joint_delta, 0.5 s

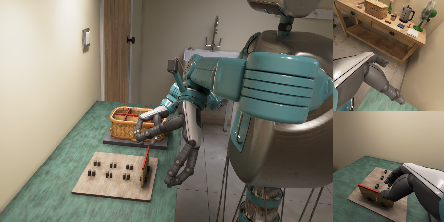R joints 28 25 -48 119 20 -64 73, 436 2 122, 0 61 -79, 100 0 0, 23, tips 16 28 125, 21 65 126, 5 65 126. L joints 127 63 -121 144 -107 115 51, 370 380 298, 72 31 -62, 62 -69 38, 96, tips 15 12 123, 21 -106 124, 4 -106 125. Torso joints 354. Base. Camera 325 898 623, 5 -92 -39, -99 -8 7

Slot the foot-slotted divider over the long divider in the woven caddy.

R496497495489497513495501t500500500i500500500m500500500 B500500500
